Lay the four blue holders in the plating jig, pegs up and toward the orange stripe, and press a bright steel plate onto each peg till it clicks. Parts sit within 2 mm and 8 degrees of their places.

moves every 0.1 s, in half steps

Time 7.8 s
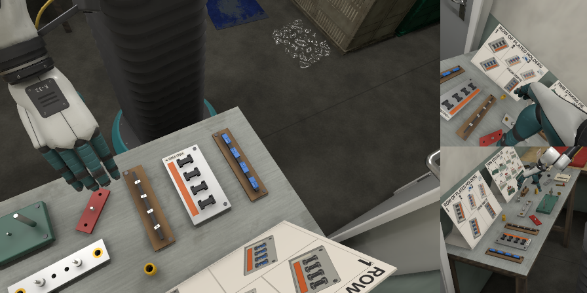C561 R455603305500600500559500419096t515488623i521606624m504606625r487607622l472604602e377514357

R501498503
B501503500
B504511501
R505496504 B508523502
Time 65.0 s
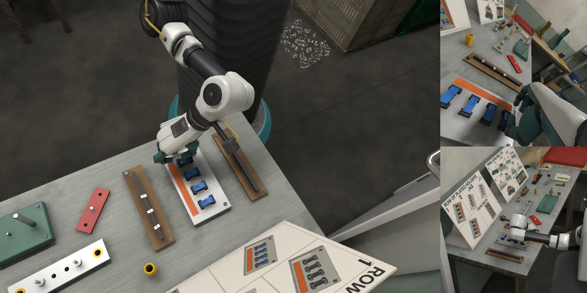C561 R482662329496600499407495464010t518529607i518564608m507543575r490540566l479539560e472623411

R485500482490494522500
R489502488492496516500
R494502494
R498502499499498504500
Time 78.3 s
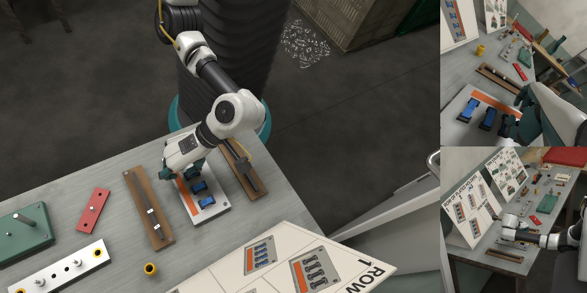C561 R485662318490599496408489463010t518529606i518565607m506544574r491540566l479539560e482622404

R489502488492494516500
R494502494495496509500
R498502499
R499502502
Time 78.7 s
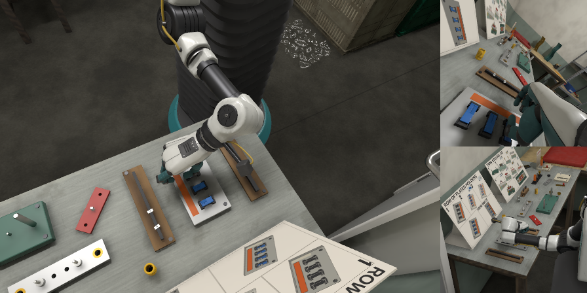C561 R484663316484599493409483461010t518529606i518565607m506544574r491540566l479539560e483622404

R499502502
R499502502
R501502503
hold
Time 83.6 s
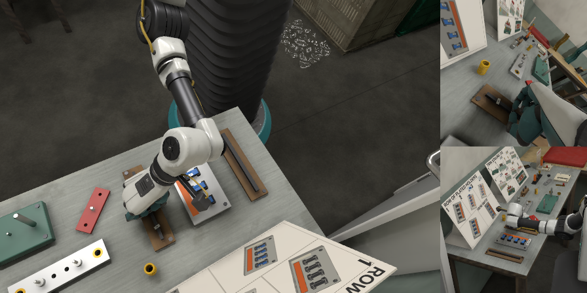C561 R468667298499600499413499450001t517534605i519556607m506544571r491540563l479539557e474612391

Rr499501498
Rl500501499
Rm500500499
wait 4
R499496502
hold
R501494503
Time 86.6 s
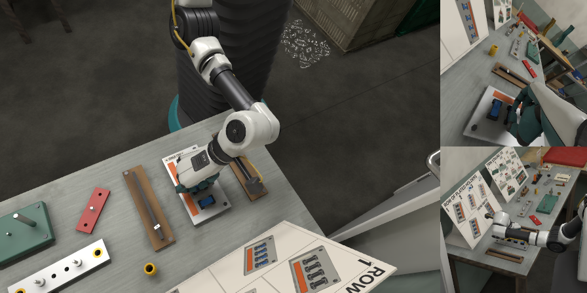C561 R495664311501600500405501468000t517535606i519555608m506544568r490541561l479540555e491618396

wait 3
R499496502
hold
hold
R499496504
hold
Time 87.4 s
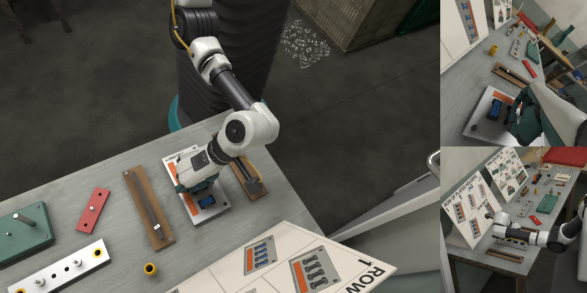C561 R495664311501600500405501468000t517535606i519555608m506544568r490541561l479540555e491618396

hold
hold
hold
hold
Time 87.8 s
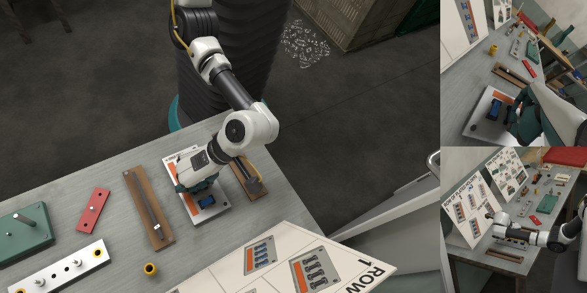C561 R495664311501600500405501468000t517535606i519555608m506544568r490541561l479540555e491618396

R502496501
hold
hold
hold
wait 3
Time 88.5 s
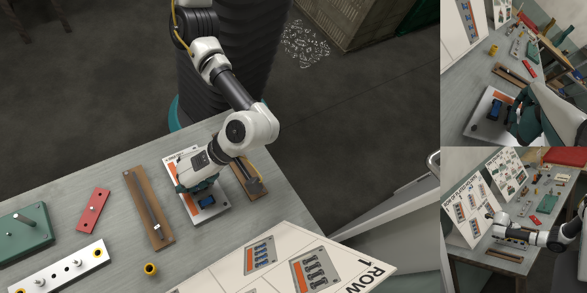C561 R495664311501600500405501468000t517535606i519555608m506544568r490541561l479540555e491618396

Rt500499501i500503500m500500502r500500502l500500501
Rt500496501i499507500r500499504l500500502
Rt500494502i499509500m500500502r500499505l500500503
Rt500495501m500500502r500500502l500500502
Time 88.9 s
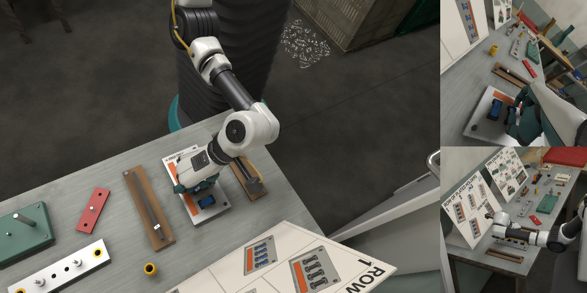C561 R495664311501600500405501468008t517530607i518563608m506544570r490540566l478540558e491618396

Rt500498500m500500502r500500501
Rt500499499m500500504l500499501
Rt500500499
R499492504
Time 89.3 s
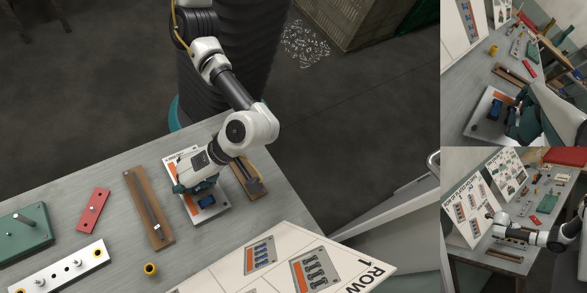C561 R495664311501600500405501468010t517529606i518565608m506544574r490540566l478539559e491618396

R497488503l501500501
R494484504
R492484506
R491486508
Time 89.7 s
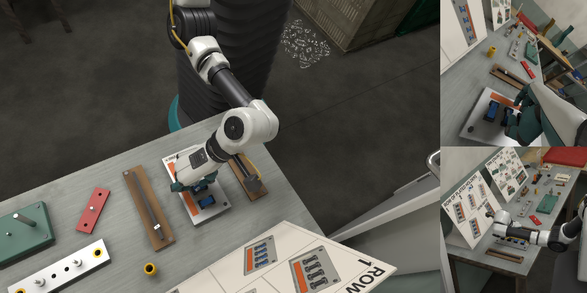C561 R494662312501600500405501468010t517529606i518565608m506544574r490540566l479539560e490618396

R491490508502500501500
R494494504
hold
hold
hold
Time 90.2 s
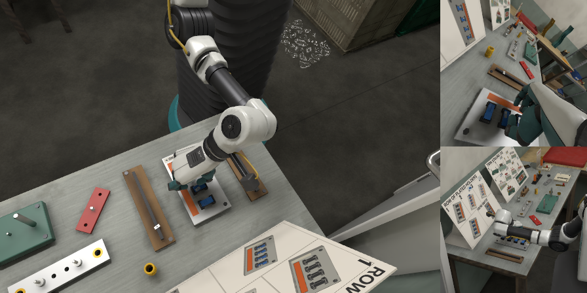C561 R493662312501600501405501468010t517529606i518565608m506544574r490540566l479539560e489618396

hold
hold
R503496503
hold
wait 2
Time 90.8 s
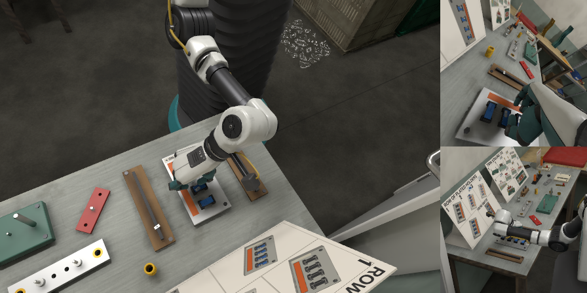C561 R493662312501600501405501468010t517529606i518565608m506544574r490540566l479539560e489618396

R499498502485496495500
R496500501468494487500
R491504501443488476500
R490506499426484469500
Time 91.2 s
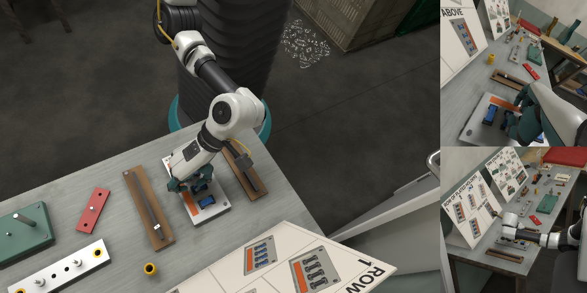C561 R492663311511596476407502463010t517529606i518565608m506544574r490540566l479539560e481622404

R491508501430484470500
R497508501449488476500
R501504498471494486500
R503502497
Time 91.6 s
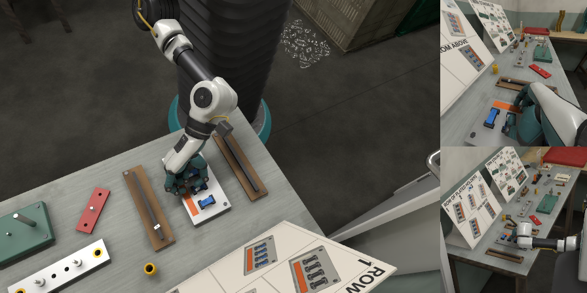C561 R492664310526582449410502456010t517529606i518565608m506544574r490540566l479539560e466624417

R503500497
R503500499
R503498499
hold
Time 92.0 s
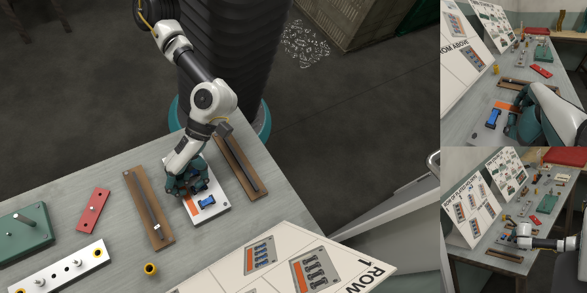C561 R492664309527582449410502456010t517529606i518565608m506544574r490540566l479539560e466624417

hold
hold
R502498501
hold
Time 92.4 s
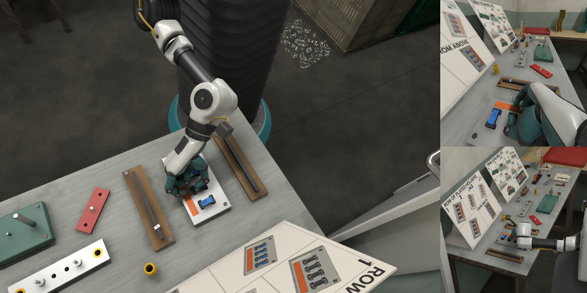C561 R492664309527582449410502456010t517529606i518565608m506544574r490540566l479539560e467624417

hold
R502496501
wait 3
R499496502
R499496504501500503500
R501490504513502506500
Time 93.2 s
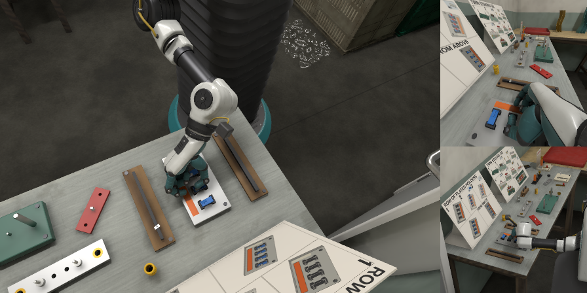C561 R492664309526583450410501456010t517529606i518565608m506544574r490540566l479539560e467624417

R504486506530506512500
R507482504556512523500
R508486507573516533500
R511486506570514530500
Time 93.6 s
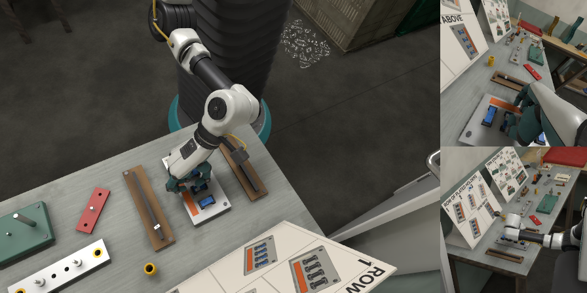C561 R492662311512596476407502463010t517529606i518565608m506544574r490540566l479539560e478622406

R510490508554512522500
R504494506530506512500
hold
hold
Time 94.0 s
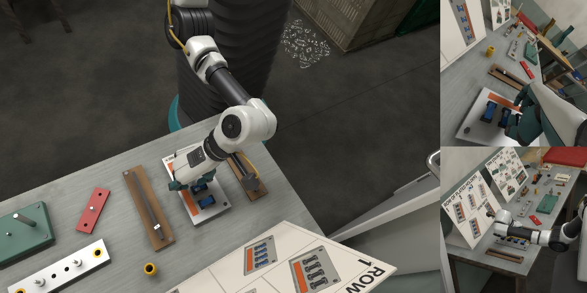C561 R493662312501600501405501468010t517529606i518565608m506544574r490540566l479539560e488618397

hold
hold
R496496494497496509500
R488496485494492517500
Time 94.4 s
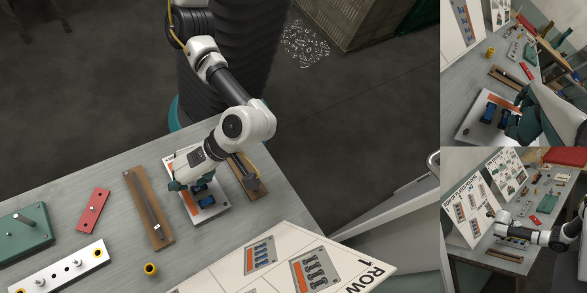C561 R492662312497600500406497466010t517529606i518565608m506544574r490540566l479539560e489618397

R483498482492490523500
R483500482490492522500
R489502488492494516500
R493502496495496509500
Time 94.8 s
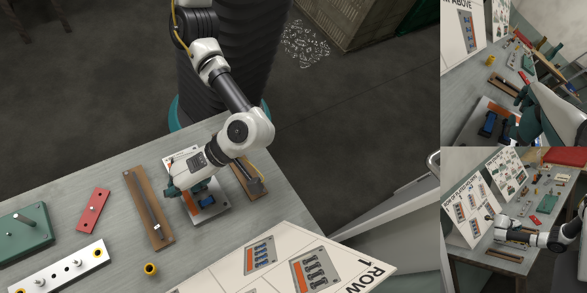C561 R489662308485599495409484462010t517529606i518565608m506544574r490540566l479539560e491618396

R497502501
R499502502
R501502503
R501502503
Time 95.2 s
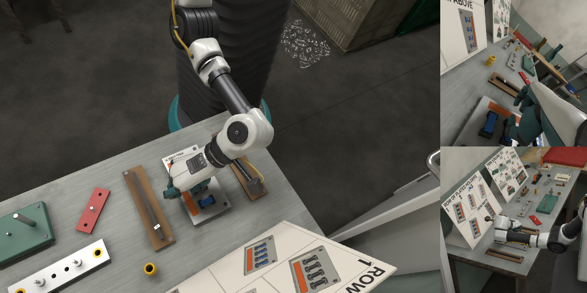C561 R488664308484599494409483462010t517529606i518565608m506544574r490540566l479539560e491618397

R501502503
hold
R499494502
R499490502
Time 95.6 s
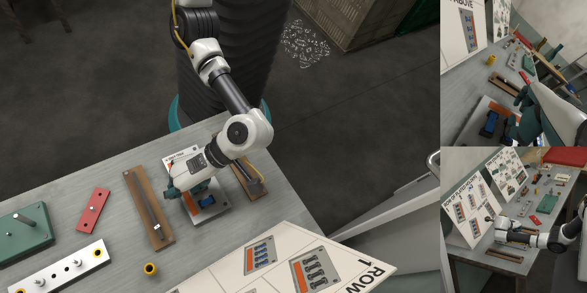C561 R488664308485599494409483462010t517530606i518565608m506544574r490540566l479539560e491618397

R499488502
R501488503
hold
hold
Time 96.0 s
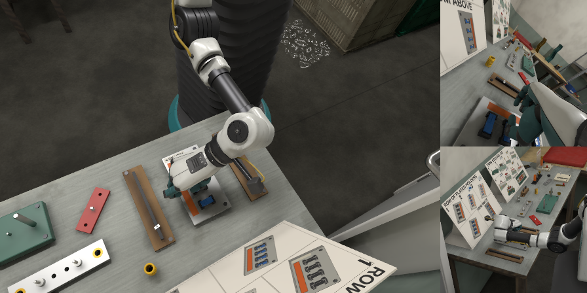C561 R488662308484599494409483462010t517530606i518565608m506544574r490540566l479539560e491618397

hold
R499492502
R499488502
R493480496501496498500
R484474484501492496500
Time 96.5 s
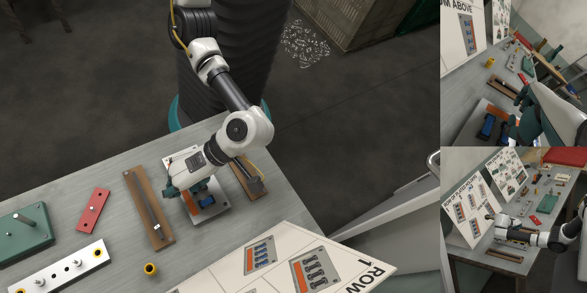C561 R488660307485599494410484460010t517530606i518565608m506544574r490540566l479539560e490618396

R464478463505486491500
R448488442507478485500
R437500430510474484500
R439510431508474484500
